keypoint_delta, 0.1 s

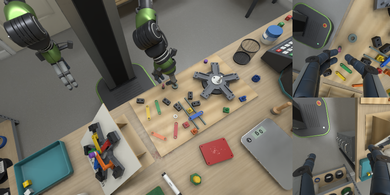R -363 534 362, 15 96 -25, 47 -29 -83, 126, tips 0 -75 146, 12 74 147, -12 74 147. L 30 613 363, 1 100 0, 79 -1 -61, 16, tips 0 17 146, 12 -16 147, -12 -16 147. Base. Camera 697, -7 90 42, 100 8 0

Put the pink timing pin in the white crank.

R500500500i500500500m500500500 L495513500501499495494499501t500500500i500500500m500500500 B500500500
